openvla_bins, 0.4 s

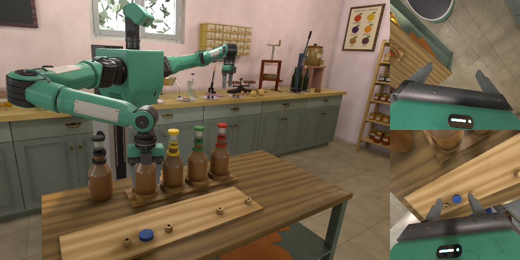R -160 164 830, -5 95 30, 97 -3 24, 65. L 197 -275 1571, -4 95 30, 41 -25 87, 110. Base. Camera 578, 4 -95 -30

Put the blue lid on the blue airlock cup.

134 194 102 129 146 134 151 128 128 128 128 128 128 255 128 128 128
